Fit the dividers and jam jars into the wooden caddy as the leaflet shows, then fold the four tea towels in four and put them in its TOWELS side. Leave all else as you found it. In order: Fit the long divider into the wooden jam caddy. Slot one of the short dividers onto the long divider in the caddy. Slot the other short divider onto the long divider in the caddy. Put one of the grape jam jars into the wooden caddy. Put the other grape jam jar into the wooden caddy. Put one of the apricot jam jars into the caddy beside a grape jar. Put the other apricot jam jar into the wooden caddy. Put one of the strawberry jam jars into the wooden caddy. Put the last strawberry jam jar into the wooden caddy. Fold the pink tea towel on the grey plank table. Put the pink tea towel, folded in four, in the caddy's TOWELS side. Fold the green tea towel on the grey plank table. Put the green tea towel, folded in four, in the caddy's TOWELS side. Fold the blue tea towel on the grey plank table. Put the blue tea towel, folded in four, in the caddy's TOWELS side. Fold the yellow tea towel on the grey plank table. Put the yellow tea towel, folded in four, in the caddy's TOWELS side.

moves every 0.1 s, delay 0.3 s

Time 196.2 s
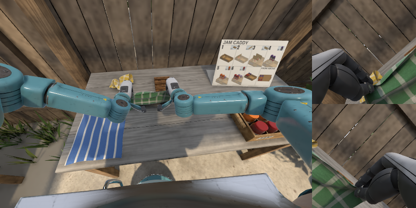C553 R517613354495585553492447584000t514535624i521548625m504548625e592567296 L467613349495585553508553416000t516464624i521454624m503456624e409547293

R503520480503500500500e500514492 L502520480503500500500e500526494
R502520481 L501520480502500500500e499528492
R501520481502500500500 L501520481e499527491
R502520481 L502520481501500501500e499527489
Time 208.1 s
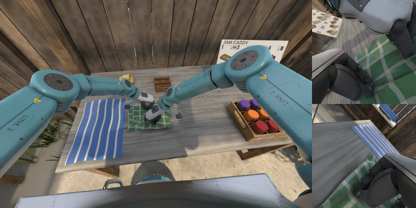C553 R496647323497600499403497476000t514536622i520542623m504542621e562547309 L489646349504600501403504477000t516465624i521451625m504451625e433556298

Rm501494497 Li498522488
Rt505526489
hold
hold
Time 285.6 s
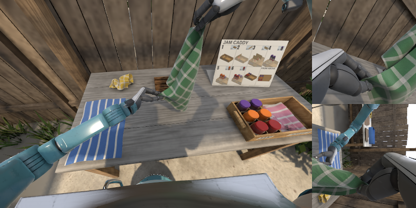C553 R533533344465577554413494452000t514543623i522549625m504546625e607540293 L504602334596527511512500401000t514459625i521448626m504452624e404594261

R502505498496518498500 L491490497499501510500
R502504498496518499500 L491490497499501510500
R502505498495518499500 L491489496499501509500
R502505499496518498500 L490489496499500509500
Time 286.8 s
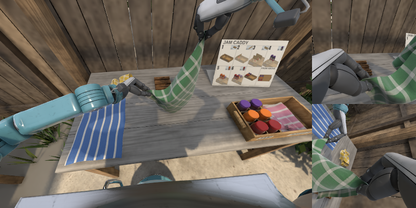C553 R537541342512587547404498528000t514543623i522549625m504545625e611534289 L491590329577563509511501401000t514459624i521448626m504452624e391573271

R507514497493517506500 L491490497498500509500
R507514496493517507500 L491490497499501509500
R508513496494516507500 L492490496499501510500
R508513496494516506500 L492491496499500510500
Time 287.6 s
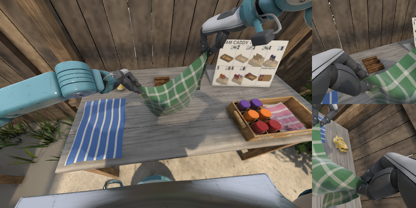C553 R543552338513596524428493569000t515543623i522549625m504545625e615538285 L483582326557582506510500400000t514459624i521448626m504452624e389559277

R508514496494516506500 L495493496499500509500
R508514497494516506500 L495494497499500510500
R508514496494516506500 L496494497499500510500
R508515495493516507500m501491494 L496494497499500510500
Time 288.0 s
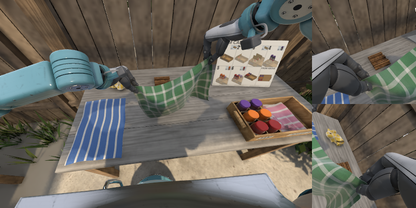C553 R546558336509599512447494585000t515543623i522549625m504545625e617539282 L480580324545589505510500400000t514459624i521448626m504452624e391554280

R508518493494516508500 L495494497499500509500e506484507
R507521491496514510500 L495494497498500509500
R506521491498512510500 L495494497499500509500
R506518491498510509500 L497495497499500508500
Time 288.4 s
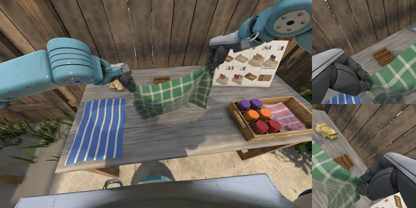C553 R550564334501600502468498595000t515543623i522550625m504544624e619541280 L478577323532595504510500400000t514459624i521448626m504452624e394549283

R504514493498507507500 L498497498499500505500
R502510495499505505500 L498498499499500503500
L498499500500500502500
R501501499500501501500
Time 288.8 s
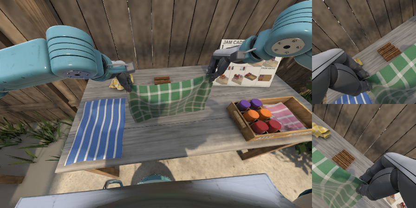C553 R552572330487599499486500599000t515543623i522549625m504544624e624544273 L475575322520598502510500400000t514459624i521448626m504452624e397544286

R500500500
hold
hold
hold
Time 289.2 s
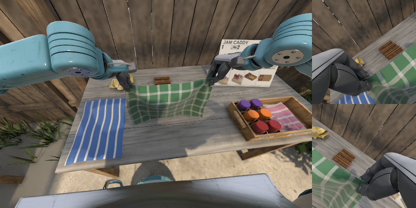C553 R552575329483598498491500600000t515543623i522549625m504544624e626544270 L475575321517599502510500400000t514459624i521448626m504452624e397543287

hold
hold
hold
hold
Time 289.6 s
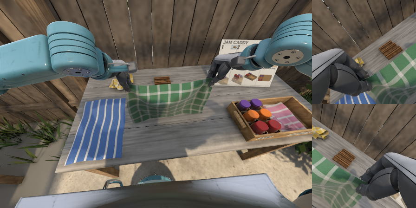C553 R552575329483598498491500600000t515543623i522549625m504544624e626545270 L475575321517599502510500400000t514459624i521448626m504452624e397543287

hold
hold
hold
hold
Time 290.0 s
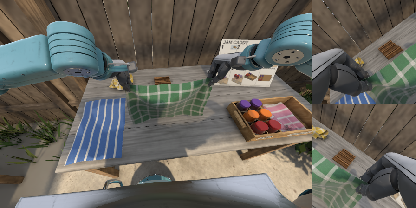C553 R552575329483598498491500600000t515543623i522549625m504544624e626544270 L475575321517599502510500400000t514459624i521448626m504452624e397543287

hold
hold
hold
hold
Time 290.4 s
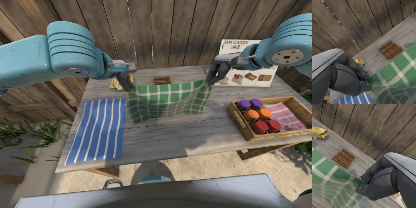C553 R552575329483598498491500600000t515543623i522549625m504544624e626544270 L475575321517599502510500400000t514459624i521448626m504452624e397543287

hold
hold
hold
hold
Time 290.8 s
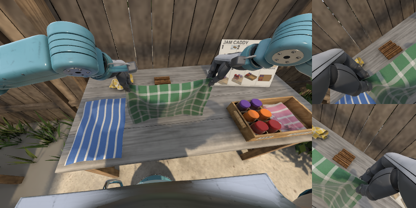C553 R552575329483598498491500600000t515543623i522549625m504544624e626544270 L475575321517599502510500400000t514459624i521448626m504452624e397543287

hold
hold
R501503500500500498500 L499503499500500502500
R503507499500500496500 L498507499500500504500
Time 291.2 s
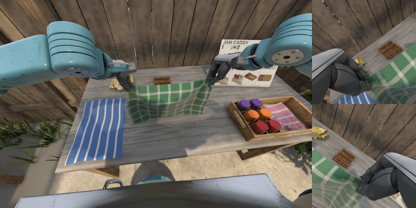C553 R552575329483598498491500600000t515543623i522549625m504544624e626544270 L475575321517599502510500400000t514459624i521448626m504452624e397543287

R504513499501500494500 L497512498499500506500
R505517499501500492500 L496517498499500508500
R504520502500500491500 L496521500499500509500
R504523505500500491500 L495523505498500509500
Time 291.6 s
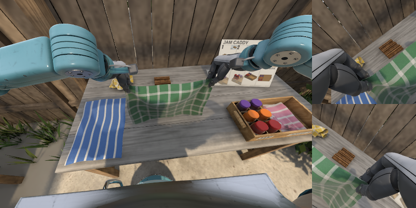C553 R553576329485599498490500600000t515543623i522549625m504544624e625545271 L474576321515599502510500400000t514459624i521448626m504452624e398543287

R502525512499500494500 L495524511497500506500
R500525517498500497500 L497525517497500503500
R498525521497500499500e490508512 L497525521497500501500
R498525523497500499500e490507512 L497524523498500500500
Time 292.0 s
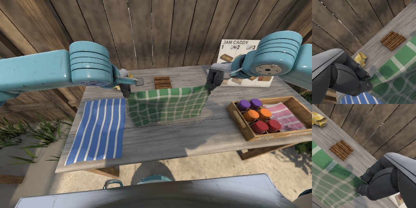C553 R555584329497600499490501600000t515543623i522550625m504544624e624547273 L472584322503600500510499400000t514459624i521448626m504452624e400545288

R498524524 L497524523498500499500
R498524523498500500500 L497524524498500499500
R498524523 L497525524
R498524524499500500500 L498524524499500500500
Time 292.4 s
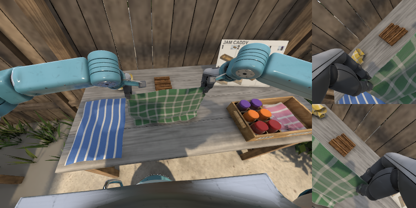C553 R555595337500600495490505599000t515543623i522550625m504544624e620551278 L471594329500600495510495401000t514459624i521448626m504452624e402550289

R498523524 L498524524e507507503
R499523524501501500500 L497523524501500500500e507506502
R498523523503501500500 L497523524503500500500
R498522523504500500500 L497522524505500500500
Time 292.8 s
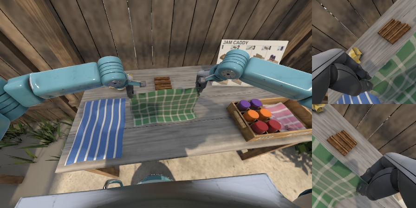C553 R554605347500600492490508599000t515543623i522550625m504544624e615556282 L470605339501600492510492401000t514459624i521448626m504452624e404555289

R498521520505500500500 L498520521505500500500
R499517518505500500500 L498517518504500500500
R499512513 L498512514503500500500
R499507509502500500500 L499508509503500500500
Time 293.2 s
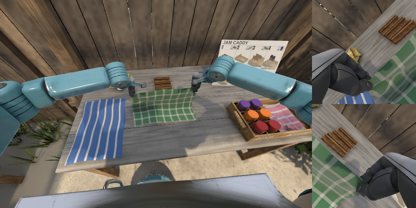C553 R553615357500600495491505599000t515543623i522550625m504544624e609561286 L469615349500600495510495401000t514459624i521448626m504452624e407558290

R500504504 L499504504
hold
hold
hold
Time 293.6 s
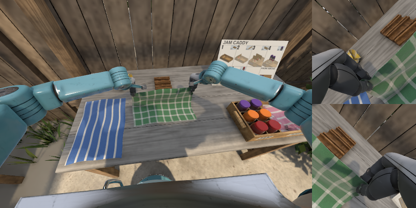C553 R552620363500600499491501600000t515543623i522550625m504544624e606564288 L468620355500600499510499400000t514459624i521448626m504452624e410561290

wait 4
R501500498502500501500 L500500498502500501500
R501501495505500501500 L501501495504500501500
R502502491507500501500 L501502490507500501500
R502502489509500501500 L501503487509500501500
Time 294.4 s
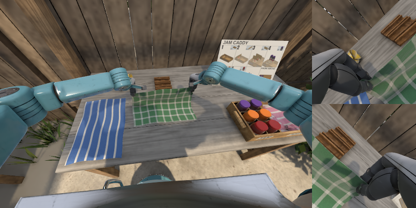C553 R552621363500600500491500600000t515543623i522550625m504544624e606564288 L468620355500600500510500400000t514459624i521448626m504452624e410561290

R503503486512500501500 L502504484512500502500
R503504484513500501500 L502505482513500502500e493510493
R503507482514500501500e514507480 L503507480514500502500e494512492
R503510481514500502500 L502510479514500501500e496515491
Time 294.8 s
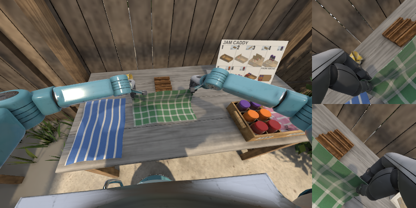C553 R553621361499600509491491599000t515543623i522550625m504544624e610566283 L468621352499600509510509401000t514459624i521448626m504452624e407564288

R502513480514500502500 L502514478514500501500
R502514480514500501500 L502516477514500502500
R503516480514500501500 L502516477514500502500
R503517479514500501500 L502517478514500502500
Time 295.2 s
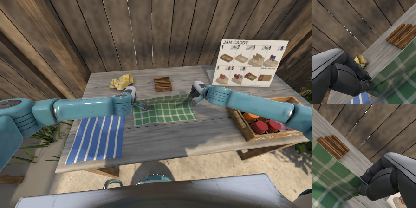C553 R554624354497596529491471595000t515543623i522549625m504544624e616569275 L469623345497596529509529405000t514459624i521448626m504453624e405569284

R503520479514500501500 L503521477513500501500
R503523479513500501500 L503524477512500501500e509522488
R502524481511500501500 L502524478511500501500e510520489
R501521483510500501500 L501521482510500502500
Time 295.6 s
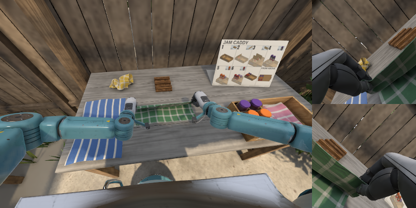C553 R554630346496588547492453588000t515543623i522549625m504544624e618575265 L470630336495588547508548413000t514459624i521448626m504453624e405578279

R501516488507500501500 L501516486507500501500
R501511492505500501500 L501511491504500501500
R500506496 L500506495
hold
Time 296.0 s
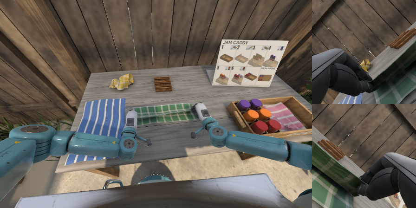C553 R555639339494579560493439579000t515543623i522549625m504543624e617583258 L471639328494579561508561421000t514459624i521448626m504453624e409587274

L499500500500500500500
hold
hold
L500500500
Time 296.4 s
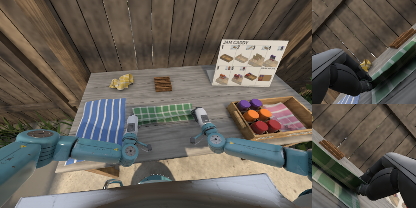C553 R555642336494577564493436576000t515543623i522549625m504543624e616585256 L471642325494577564507564424000t514459624i521448626m504453624e410589272

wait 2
Rt504526487i496479489m501495496 Lt505470485i498521489m501507496
Rt502510495i498494497m500507500 Lt503487494i499504498m500496500
Rt501490500i500511500m500518501 Lt502508499i500490499m500487500
Rt500482501i501517501m500523503 Lt501516500i500484499m500482501
Rt501478502i499522501m500522503 Lt501519501i500483499m501483501
R500500500t500486501i499513499 Lt500513501i500489500
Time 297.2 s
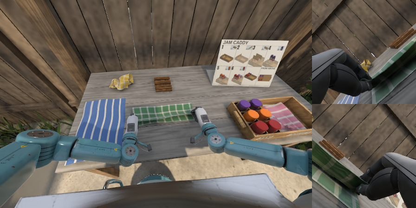C553 R555642336494577564493436576000t514543623i522550625m504546623e616585256 L471642325494577564507564424000t514459624i521447626m504450624e410589272

Rt500495500i499504499m500504499 Lt500504500i500497500m500496501
Rt500501500
hold
Rt500501500i500499500m500499500
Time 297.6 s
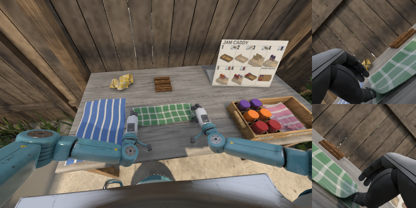C553 R555642337494577564493436576031t515524624i521570626m504569626e616585256 L471642325494577564507564424030t515476624i521431625m505431625e410589272

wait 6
R502500500 L497500500
R506499500 L492499499
R511499500 L485498497499500500500
R515498500499500500500 L480496496498501500500e480490497
R518497500 L480493497496503500500e476484498
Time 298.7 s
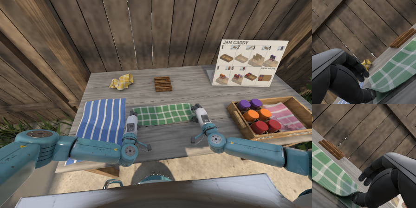C553 R556642336494577564493436576028t515525624i521568625m504568625e616585256 L471642325494577564507564424028t515475624i521432625m504432625e410589272

R520493500498500499500 L485487499494507500500e474477500
R518488500496500499500 L490483501492510500500
R514482500494500499500 L493481502492511500500
R510479499493500500500 L495482502492511500500
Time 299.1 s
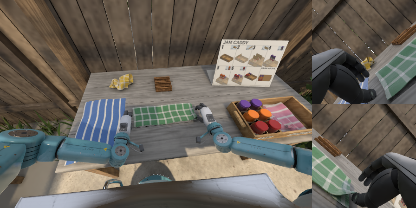C553 R562640336494577563493437577028t515525624i521568625m504568625e619581254 L463639324496579561505561421028t515475624i521432625m504432625e402585271

R507480498494500500500 L496484502493510500500
R505484499495500500500 L497488502494508500500
R503488499 L498491501496506500500
R502493500498500499500 L499495501
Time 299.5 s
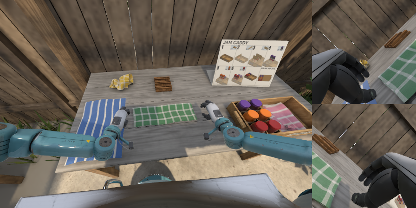C553 R568633336495582556493443582028t515525624i521568625m504568625e625572254 L461632324504586551492552415028t515475624i521432625m504432625e392574271

R501497500 L499498500499501500500
hold
hold
hold
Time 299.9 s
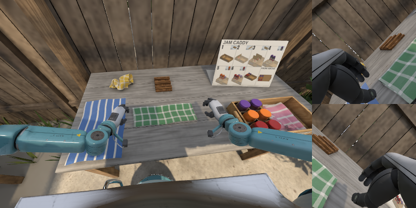C553 R569629336495585553492447584028t515525624i521568625m504568625e627567253 L460629325508588547486547413028t515475624i521432625m504432625e387568270

hold
hold
hold
L499500501
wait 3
R502497500t500494500i500506500m500507500 L503500501499502500500t500506500i500494500m500493500
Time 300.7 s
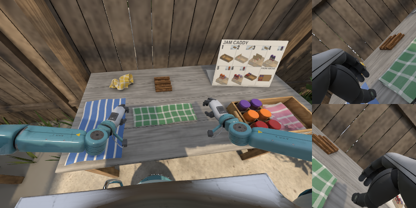C553 R569629335495585553492447584028t515525624i521568625m504568625e627567253 L460629325508588546486547413028t515475624i521432625m504432625e387568270

R504493499499500500500t500489500i500511500m500511500 L507500502498505501500t500512500i500488500m500488500e502494506
R507487498498500500500 L511499503497508502500t500517500i500483500m500483500e503490509
R509483498497500500500 L514498504497511503500t500516500i500484500m500485500
R511480498496500500500 L517497506496513503500m500490500
R512478497496499500500 L519498507495515503500
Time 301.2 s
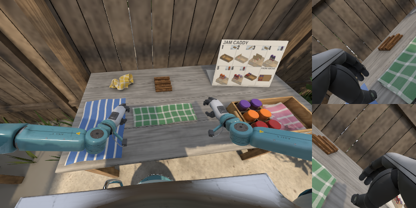C553 R570628335495585552492448585038t515521624i521573625m504574625e628566253 L461629325509589545483546413038t515480624i521426625m504426625e387566271

R513477496496500500500 L520497507494516503500
R513476496496500500500 L520497507494516503500
R513476497496500499500 L521497507494516503500e512479518
R513477497496500499500 L521498507494516503500e516478520
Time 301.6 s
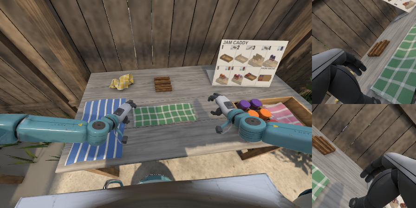C553 R574620334495588548492452587050t515514624i521579625m504579625e631557251 L468629327512592538465540415069t515495624i521411625m504411626e389562275

R513477497496500500500 L521497507495515503500
R513477497496500500500 L520497507495515504500
R513477497496500499500 L520497506494516504500
R513477497496500499500 L521498507494516503500
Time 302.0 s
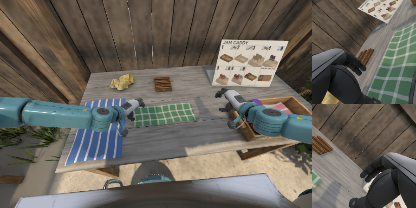C553 R580611332496590543491457590050t515514624i521579625m504579625e634546247 L477628329515595527445531423070t515496624i521411625m504411625e394554282

R511479497496500500500 L522499507495515503500
R509482498497500500500 L522501506496515504500
R507487499 L523504506496516504500
R505492499499500500500 L525508506497516505500
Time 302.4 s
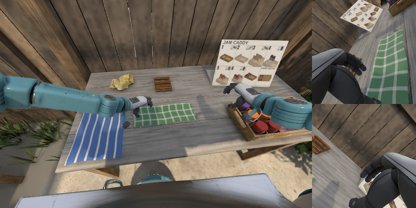C553 R585601331497593537491462592050t515514624i521579625m504579625e635536241 L485627332515598515427522435070t515496624i521411625m504411625e403544290

R503496499 L526510506498516505500
L526511505498516505500
L526511505498516504500
L526511505498515504500
